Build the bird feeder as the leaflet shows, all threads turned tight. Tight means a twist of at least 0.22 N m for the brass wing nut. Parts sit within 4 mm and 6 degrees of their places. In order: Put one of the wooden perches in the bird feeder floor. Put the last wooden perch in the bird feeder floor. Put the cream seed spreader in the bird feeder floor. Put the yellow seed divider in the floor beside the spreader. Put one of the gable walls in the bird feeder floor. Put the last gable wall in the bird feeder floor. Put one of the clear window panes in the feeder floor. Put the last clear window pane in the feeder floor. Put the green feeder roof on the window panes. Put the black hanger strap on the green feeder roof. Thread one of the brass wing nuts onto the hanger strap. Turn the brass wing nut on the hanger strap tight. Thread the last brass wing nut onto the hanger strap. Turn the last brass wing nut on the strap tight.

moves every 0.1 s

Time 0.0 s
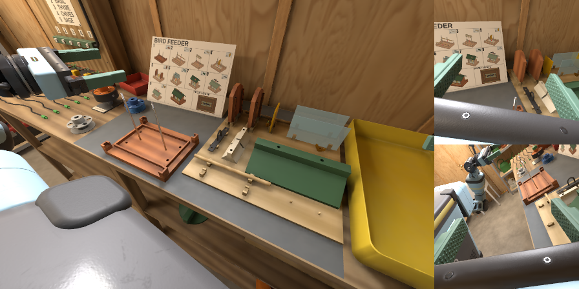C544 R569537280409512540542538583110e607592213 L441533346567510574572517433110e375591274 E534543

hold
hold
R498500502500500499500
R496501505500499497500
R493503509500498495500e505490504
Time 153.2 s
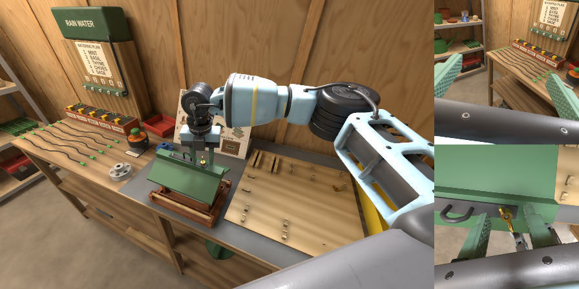C539 R488599347501600499600499503044e562541325 L346541253454509588588517544110e385609185 E484538

R500500500500448500500
R500500500500448500500
R500500500500448500500
R500500500500448500500
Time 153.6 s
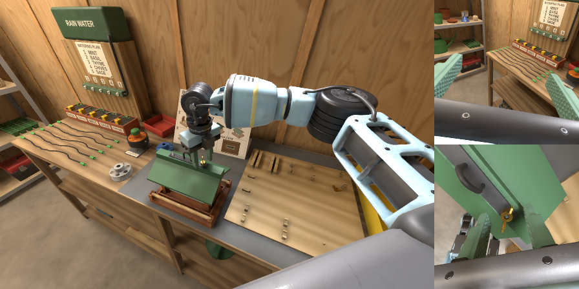C539 R488599347501600499569500573044e562542325 L346541253454509588588517544110e385609185 E484538

R500500500500448500500
R500500500500448500500e501499500
R500500500500448500500
R500500500500448500500
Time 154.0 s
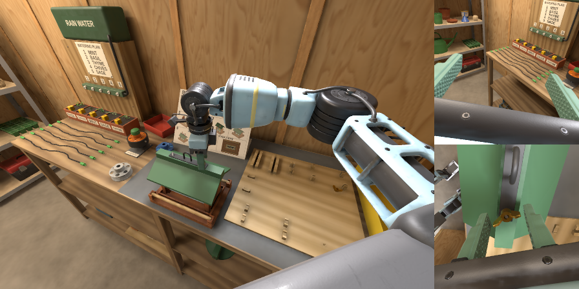C539 R488599347501600500498500600044e562542325 L346541253454509588588517544110e385609185 E484538

R500500500500448500500
R500500500500448500500
R500500500500448500500
R500500500500448500500
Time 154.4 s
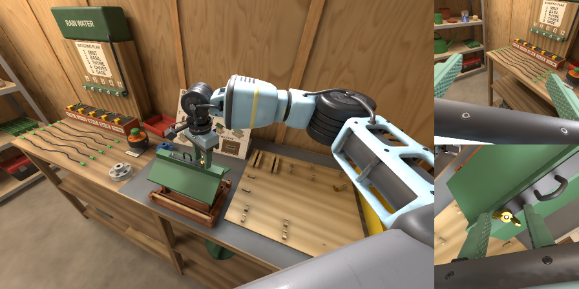C539 R488599347501600500428500569044e562544325 L346541253454509588588517544110e385609185 E484538

R500500500500448500500
R500500500500448500500
R500500500500448500500
R500500500500448500500e500498500
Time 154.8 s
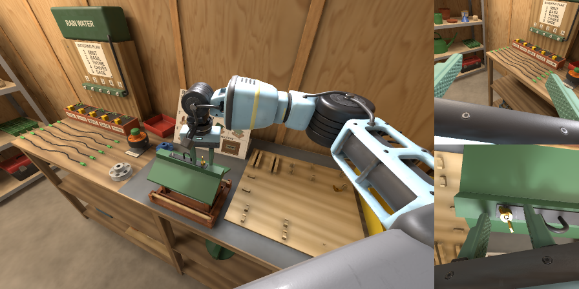C539 R488599347500600500400500508044e562545325 L346541253454509588588517544110e385609185 E484538

R500500500500448500500
R500500500500448500500
R500500500500448499500
R500500501500449499500
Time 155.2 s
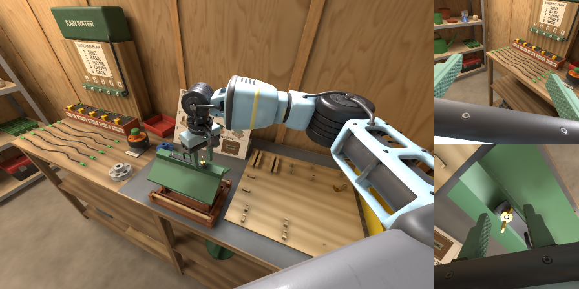C539 R488599347501600500431500428044e562545325 L346541253454509588588517544110e385609184 E484538

R500500500500452500500
R500500500500470500500
R500500500500489500500
hold
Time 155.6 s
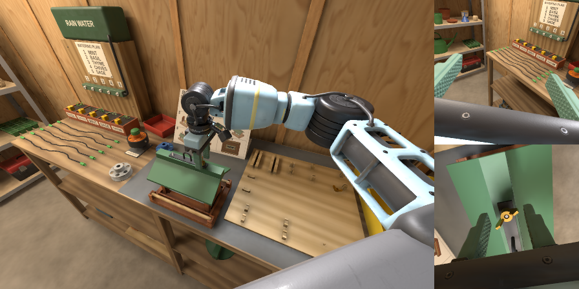C539 R488599347500600500461500408044e562546325 L346541253454509588588517544110e385609185 E484538

R500500500500500500460
R500500500500501500460
R500500500500501500460
R500500500500500500490
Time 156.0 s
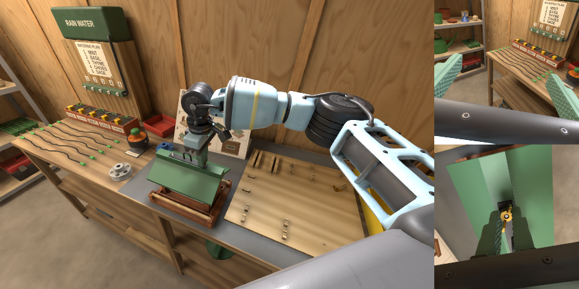C539 R488599347500600500461500408015e562546325 L346541253454509588588517544110e385609185 E484538

R500500500500500500493
R501500500500500500479
hold
hold
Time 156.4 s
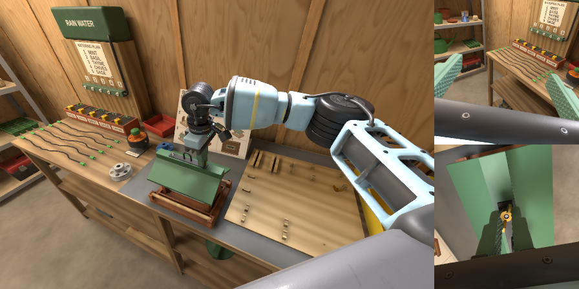C539 R488599347500600500461500408014e562546325 L346541253454509588588517544110e385609184 E484538

hold
hold
R500500500500522500500
R500500500500544500500
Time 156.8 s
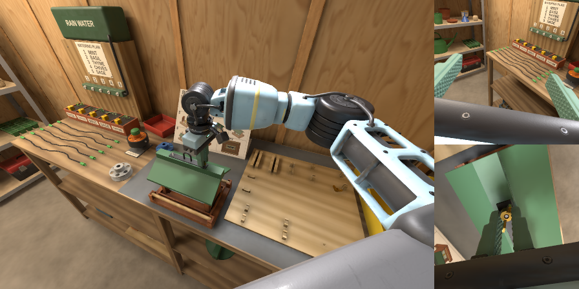C539 R488599347500600500441500419014e562546325 L346541253454509588588517544110e385609184 E484538

R500500500500551500500
R500501500500551500500e500496500
R500501500500552500500
R500501500500552500500
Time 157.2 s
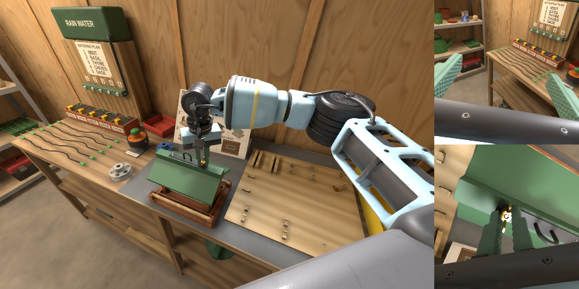C539 R488599347501600500401501483014e562544325 L346541253454509588588517544110e385609185 E484538

R500501500500552500500
R500501500500552500500
R500501500500552500500
R500501500500552500500
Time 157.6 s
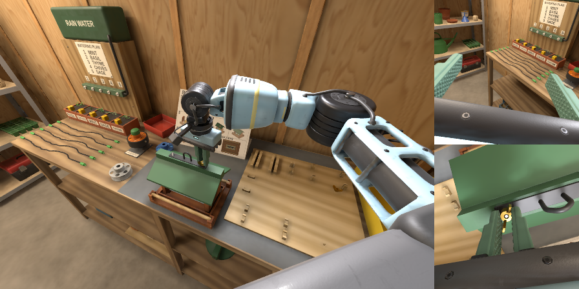C539 R488599347501600500418501557014e562544325 L346541253454509588588517544110e385609184 E484538

R499501500500552500500
R499501500500552500500e500495499
R499501500500552501500
R499501500500552501500
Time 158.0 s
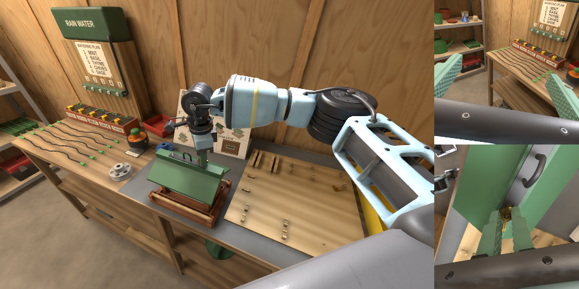C539 R488599347501600500483500598014e562543325 L346541253454509588588517544110e385609185 E484538

R499501500500552500500
R499501501500552500500
R499501501500552500500
R499501501500552500500
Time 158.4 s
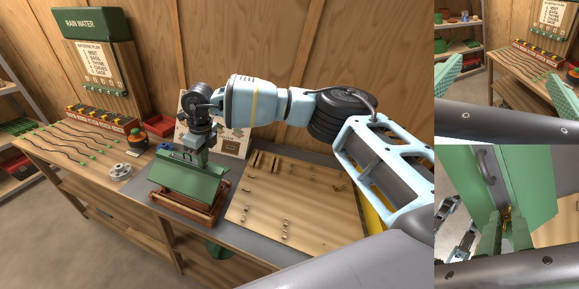C539 R488599347501600499557500582014e562542325 L346541253454509588588517544110e385609185 E484538

R499501501501552500500
R499501501501552500500
R499501501500552501500e500495499
R499501501500552500500
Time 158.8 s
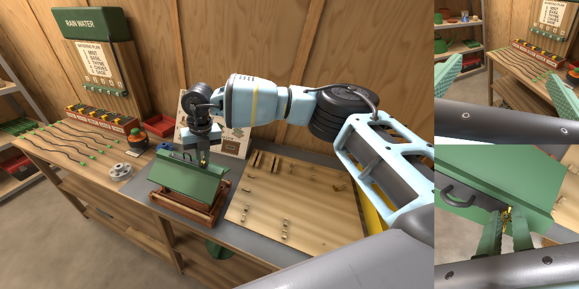C539 R488599347501600499598500518014e562541325 L346541253454509588588517544110e385609185 E484538

R500501501501552500500
R500501501501552500500
R500501501500552500500
R500501501500552500500
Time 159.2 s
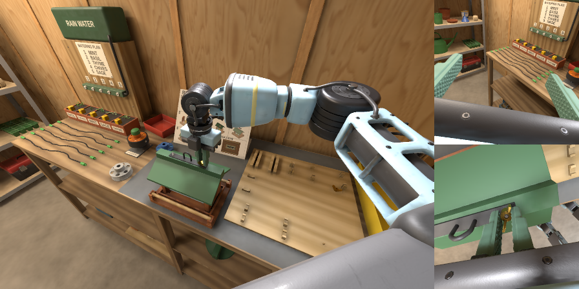C539 R488599347501600500588499452014e562540325 L346541253454509588588517544110e385609185 E484538

R500501501500552500500
R500501501500552500500
R500501501500552500500e500494500
R500501501500548500530
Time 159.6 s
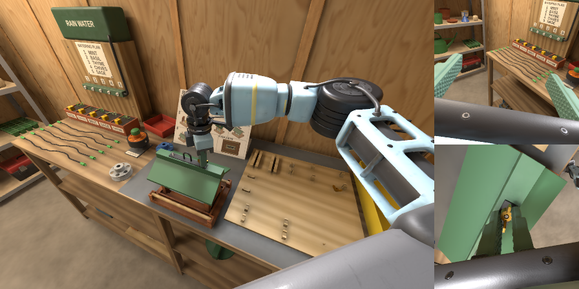C539 R488599347500600500520499402014e561538325 L346541253454510588588517544110e385609185 E484538

R500501501500530500500
R500500500500511500500
hold
R500500500500496500500
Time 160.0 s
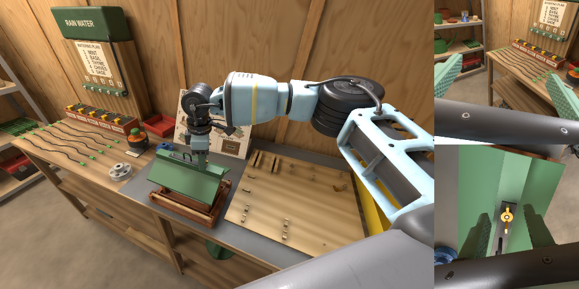C539 R488599346501600500503500400044e561538324 L346541253454509588588517544110e385609184 E484538

R500500500500478500500
R500500500500459500500
R500500500500450500500
R500500500500448500500
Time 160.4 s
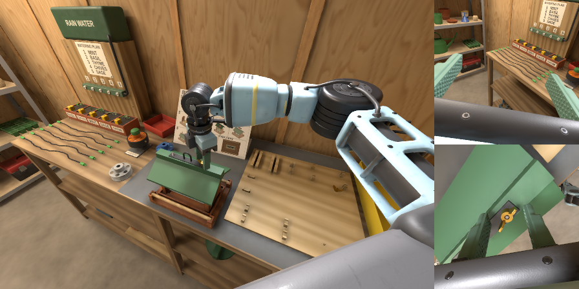C539 R488599346501600500559499419044e562539325 L346541253454509588588517544110e385609184 E484538

R500500500500448500500
R500501500500448500500
R500501500500448500500
R500500500500448500500
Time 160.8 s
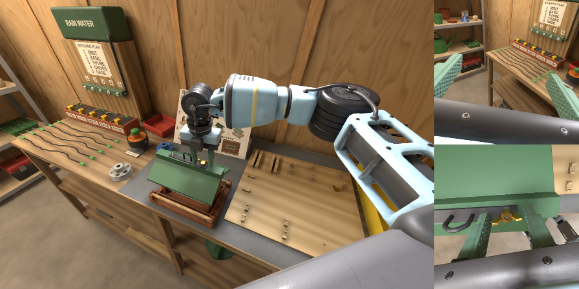C539 R488599346501600500599499484044e562541325 L346541253454509588588517544110e385609184 E484538

R500500500500448500500e500500500
R500501500500448500500
R500500500500448500500
R500500500500448500500
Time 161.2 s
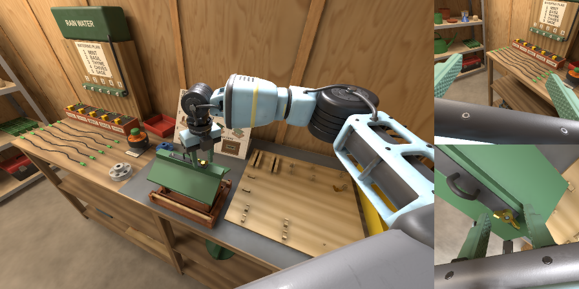C539 R488599346501600500581500559044e562542325 L346541253454509588588517544110e385609184 E484538

R500500500500448500500
R500500500500449500500
R500500500500448500500
R500501500500448500500
